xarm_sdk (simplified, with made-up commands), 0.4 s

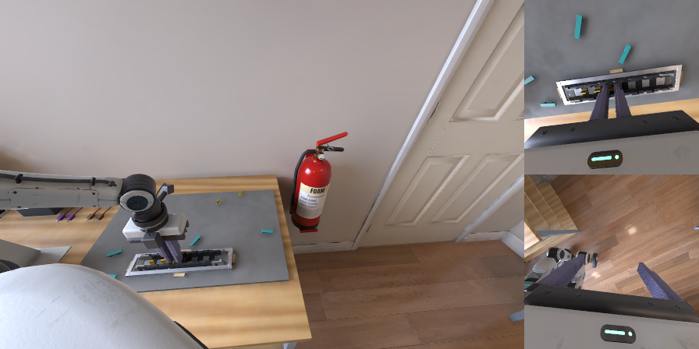R 341 -378 294, 0 0 -100, 0 -100 0, 128. L 252 409 40, 0 0 -100, 59 -81 0, 13. Base. Head 31 37. Camera 144 45 558, 68 42 -60, 52 -85 0
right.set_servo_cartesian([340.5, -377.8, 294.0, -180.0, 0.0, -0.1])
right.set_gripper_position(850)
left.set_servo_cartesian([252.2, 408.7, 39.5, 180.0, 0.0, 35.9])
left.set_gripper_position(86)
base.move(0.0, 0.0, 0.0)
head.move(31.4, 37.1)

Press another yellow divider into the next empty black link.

right.set_servo_cartesian([340.7, -377.5, 293.9, -180.0, 0.0, -0.1])
left.set_servo_cartesian([252.3, 408.7, 30.4, 180.0, 0.0, 35.9])
left.set_gripper_position(0)
base.move(-0.1, 0.0, 0.0)
